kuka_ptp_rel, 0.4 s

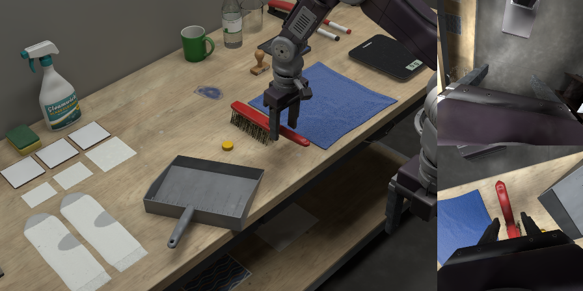R joints 78 47 103 -1 26 13, 141 -587 71, 1 -7 -100, 100 0 1, 55. L joints -32 26 79 0 74 32, 405 -30 310, 0 0 -100, 0 100 0, 110. Torso joints 778. Camera 993 229 1045, -46 -60 -65, -75 66 -7

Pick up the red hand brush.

R: PTP_REL {A1 0.02, A2 3.80, A3 -1.18, A4 -0.14, A5 -2.63, A6 0.13}
